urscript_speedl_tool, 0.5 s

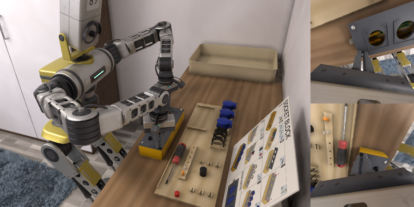R -6 637 764, 0 100 0, -100 0 -8, 8. L 29 638 1048, 0 100 0, -78 0 -62, 8. Base. Camera 707, -2 51 86, 100 4 0

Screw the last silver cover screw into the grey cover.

speedl(in_tool([0.001, 0.000, 0.000, 0.00, 0.00, 0.62]), a=5) # right
rq_move(202) # right
speedl(in_tool([0.000, 0.001, 0.000, 0.00, 0.00, 0.54]), a=5) # left
rq_move(202) # left
set_base([0.000, 0.000, 0.000])
